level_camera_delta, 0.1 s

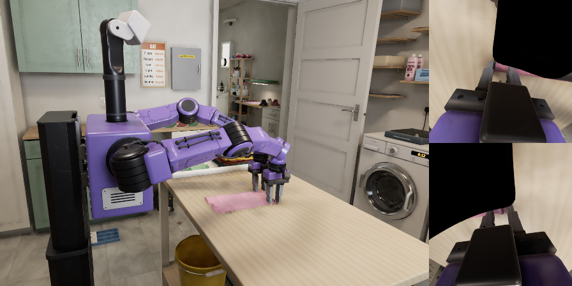R 250 499 1091, -1 100 1, 92 1 38, 32. L 209 498 1197, 3 100 -6, -93 0 -37, 32. Base. Camera 1357, 1 24 97, 100 -2 0

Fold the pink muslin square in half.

R500502500 L500502500 B500500500
